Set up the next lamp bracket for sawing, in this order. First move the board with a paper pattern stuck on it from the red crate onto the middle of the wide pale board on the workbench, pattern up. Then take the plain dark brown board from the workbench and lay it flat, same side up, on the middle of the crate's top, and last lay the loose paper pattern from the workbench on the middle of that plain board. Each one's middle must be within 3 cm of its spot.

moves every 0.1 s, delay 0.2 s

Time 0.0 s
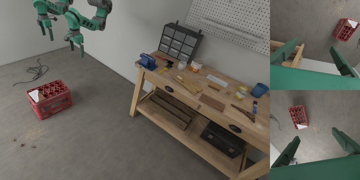C542 R352654541500600500577500437104e353623629 L422652492500600500423500563104e446625577

hold
R500501500 L500501500
R500503500e500504500 L500503500e500504500
R500507500e500507500 L500507500e500507500
R500511500e500511500 L500511500e500511500
R500515500e500515500 L500515500e500515500
R500519500e500519500 L500519500e500519500
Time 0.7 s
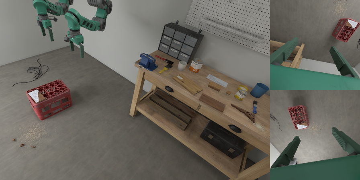C542 R352656541500600500577500437104e353626629 L422654492500600500423500563104e446627577

R500522500e500522500 L500522500e500522500
R500525500e500525500 L500526500e500525500
R500528500e500527501 L500528500e500528500
R500528500e500527501 L500528500e500528500
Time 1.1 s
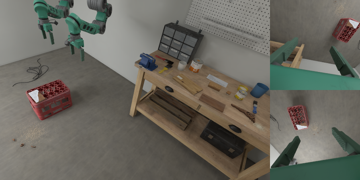C542 R352664541500600500577500437104e353634630 L422662492500600500423500563104e446636577

R500527500e500526500 L500526500e500526500
R500525500e500525500 L500526500e500525500
R500524500e500524500 L500524500e500524500
R500524500e500524500 L500524500e500524500
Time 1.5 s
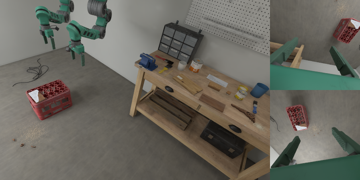C542 R352675541500600500577500437104e353645630 L422673492500600500423500563104e446646577

R500524500e500524500 L500523500e500523500
R500524500e500524500 L500524500e500524500
R500524500e500524500 L500525500e500524500
R500525500e500525500 L500526500e500525500
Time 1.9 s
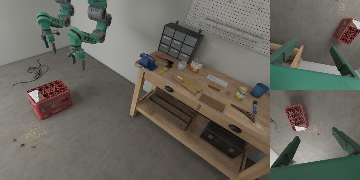C542 R352686541500600500577500437104e353654630 L422684492500600500423500563104e446656577

R500524500e500524500 L500524500e500524500
R500524500e500524500 L500524500e500524500
R500523500e500523500 L500522500e500523500
R500522500e500523500 L500522500e500523500
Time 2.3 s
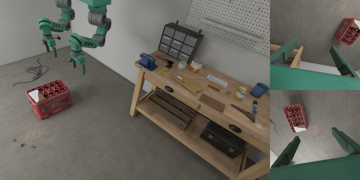C542 R352694541500600500577500437104e353664630 L422692492500600500423500563104e446666577

R500523500e500523500 L500523500e500523500
R500523500e500523500 L500524500e500523500
R500523500e500523500 L500523501e500523500
R500523500e500523500 L500523500e500523500
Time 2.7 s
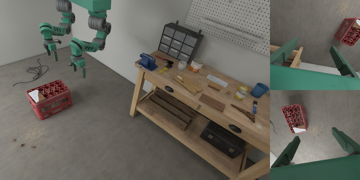C542 R352705541500600500577500437104e353673630 L422703492500600500423500563104e446675577

R500523500e500523500 L500523500e500523500
R500522500e500522500 L500522500e500522500
R500522500e500523500 L500522500e500522500
R500524500e500523500 L500524500e500523500
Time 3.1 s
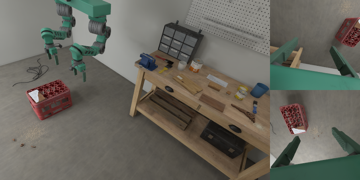C542 R352712541500600500577500437104e353682630 L422710492500600500423500563104e446684577

R500523500e500523500 L500522500e500522500
R500522500e500522500 L500522500e500522500
R500521500e500522500 L500521500e500522500
R500522500e500522500 L500522500e500522500
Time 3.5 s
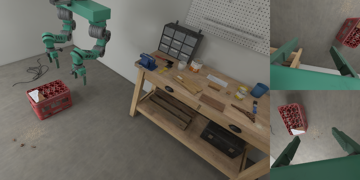C542 R352721541500600500577500437104e353691630 L422719492500600500423500563104e446692577

R500521500e500521500 L500521500e500521500
R500521500e500521500 L500522500e500522500
R500522500e500522500 L500522500e500522500
R500522500e500522500 L500522500e500522500
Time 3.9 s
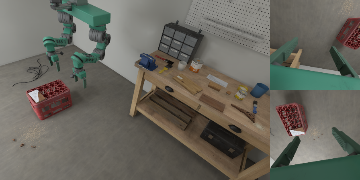C542 R352731541500600500577500437104e353699630 L422729492500600500423500563104e446701577

R500521500e500521500 L500521500e500521500
R500520500e500521500 L500521500e500521500
R500520500e500520500 L500519500e500520500
R500518500e500519500 L500518500e500518500
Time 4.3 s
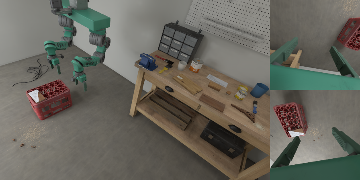C542 R352738541500600500577500437104e353708630 L422736492500600500423500563104e446710577

R500515500e500516499 L500514500e499516499
R500511500e500513499 L500511500e499512499
R500507500e500508499 L500507500e499508499
Re500503500 Le500503500
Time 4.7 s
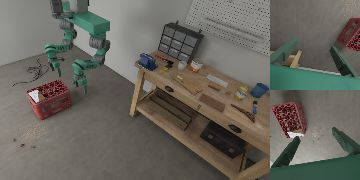C542 R352745541500600500577500437104e353714629 L422743492500600500423500563104e446716577

hold
hold
Re500501499 Le500501500
hold
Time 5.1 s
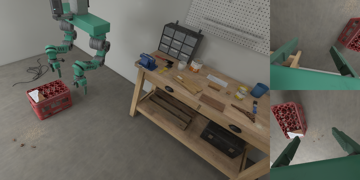C542 R352746541500600500577500437104e353715629 L422744493500600500423500563104e446717577

hold
hold
L501500499500501499500
L503501497499502498500
L506501494498503497500
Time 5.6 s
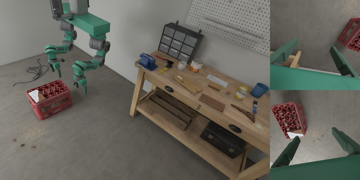C542 R352746541500600500577500437104e353715629 L422744492500600500423500563104e446717577

L509500492497503495500
L512499490496504493500
L514499488496506492500
L517498485495507491500e499500498
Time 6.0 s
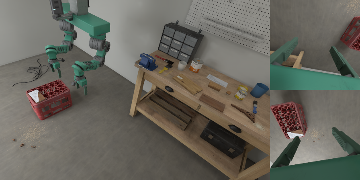C542 R352746541500600500577500437104e353715629 L425744490505600497425506566104e445717576

L519497482495508489500e499499497
L521495479494509487500e499500497
L522493477493511485500e499501496
L523489474492512484500e499501496
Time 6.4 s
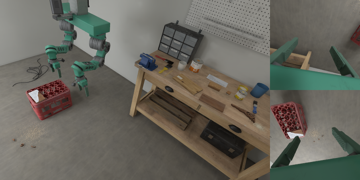C542 R352746541500600500577500437104e353715629 L432743484518598490434520573104e445717574

L524487472492512483500e498501495
L525483470492513481500e498501494
L524478467492514479500e498501493
L522474465492515477500e498500493
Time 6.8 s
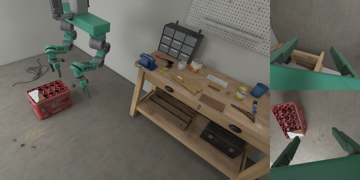C542 R352746541500600500577500437104e353715629 L442738472539589474456542579104e444717572

L520469463492516476500e497501493
L517465462492516475500e497501493
L513459461492517473500e497501492
L508454460492517471500e497501492
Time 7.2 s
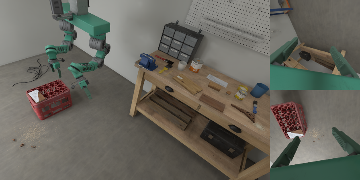C542 R352746541500600500577500437104e353715629 L451726458557570456490559580104e443718569

L502450459491518470500e497501492
L495446460491518469500e496501492
L488443462492518467500e496500492
L480440463492518466500e496500491
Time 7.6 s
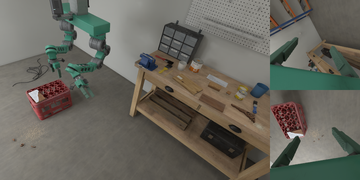C542 R352746541500600500577500437104e353716629 L453710444566543438528563573104e442718565

L472439465492518464500e496500491
L465439468492518463500e496500491
L458439472492518462500e496499491
L452440475492517461500e495498491
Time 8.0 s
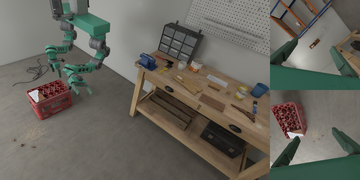C542 R352746541500600500577500437104e353716629 L443684429558502419573542554104e440717561

L446443480492516461500
L442448483492515461500
L439452487492515460500
L438458491491514460500
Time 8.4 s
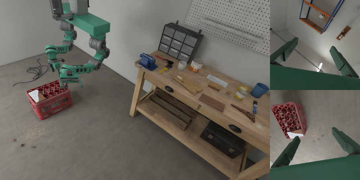C542 R352746541500600500577500437104e353715629 L426664420536473411593506536104e438716557

L437463495490513460500
L435471497490513460500
L435478500489512461500
L436485503489512461500
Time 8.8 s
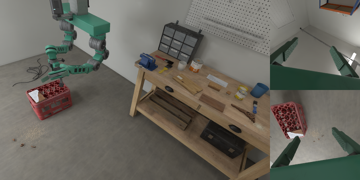C542 R352746541500600500577500437104e353715629 L402648417499453412589459521104e436714552

L438494505488511461500
Re500501500 L441500508488511461500e496493485
L444508509488511461500e496491486
L449512511487512461500
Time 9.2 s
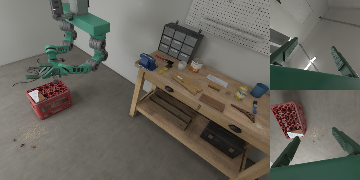C542 R352746541500600500577500437104e353716629 L377643417461452422559422519104e434712546

L455520512487512462500
L460525513487511463500
L466528514487511465500
R500500500 L473531514487512465500
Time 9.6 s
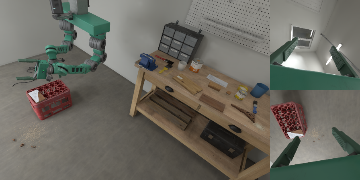C542 R352746541500600500577500437104e353716629 L357648421429469437516405528104e432708541

L480535513488512466500
L487536512488512467500
L493537512489512468500
L499535511489512469500
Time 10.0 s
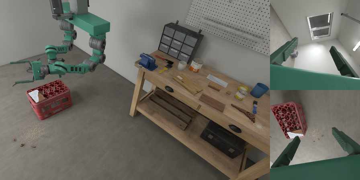C542 R352746541500600500577500437104e353716629 L346663427411502454474415546104e431705536

L505535511489512470500
L510534509490512472500
L514533508491512473500
L517530507492512473500
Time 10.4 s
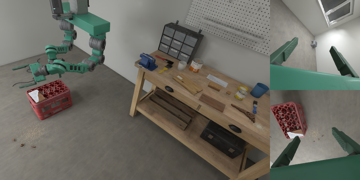C542 R352746541500600500577500437104e353716629 L347675431411528464455435561104e431701532

L520527506493512475500
L523523505493512476500
L524522504494511478500
L525518503494510479500
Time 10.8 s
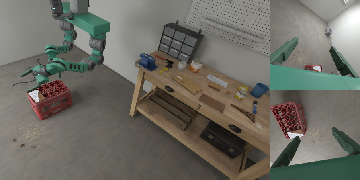C542 R352746541500600500577500437104e353716629 L354686434421555473447460575104e430697529

L525516503495509481500
L525513502496509483500
L525512501497508484500
L523509501497507485500
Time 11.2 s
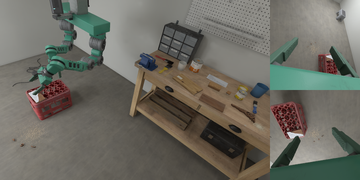C542 R352746541500600500577500437104e353716629 L364693435435573478450481584104e430693527

L521507501497507487500
L519505501498506488500
L517505500498505490500
L514503500499504492500
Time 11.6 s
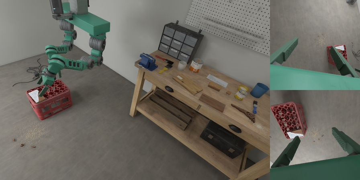C542 R352746541500600500577500437104e353716629 L373697435448583481457493590104e430691525

L511503500499504494500
L508501500499503495500
L506502500
L503501500500500498500
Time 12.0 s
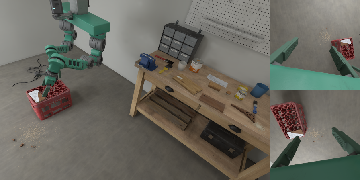C542 R352746541500600500577500437104e353716629 L378698436456588483461499592104e430689525

hold
hold
hold
R490510503500495500500
